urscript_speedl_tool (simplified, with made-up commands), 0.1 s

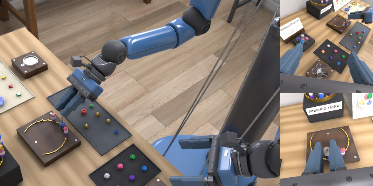R -129 759 636, -60 56 -57, -69 0 72, 17. L 174 639 410, -82 53 23, 27 0 96, 94. Base. Camera 861, 9 72 69, 99 -12 0

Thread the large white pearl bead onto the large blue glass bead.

right: speedl(in_tool([-0.008, 0.008, -0.003, 0.00, 0.00, 0.00]), a=5)
right: rq_move(228)
left: speedl(in_tool([0.000, 0.000, 0.000, 0.00, 0.00, 0.00]), a=5)
left: rq_move(0)
set_base([0.000, 0.000, 0.00])
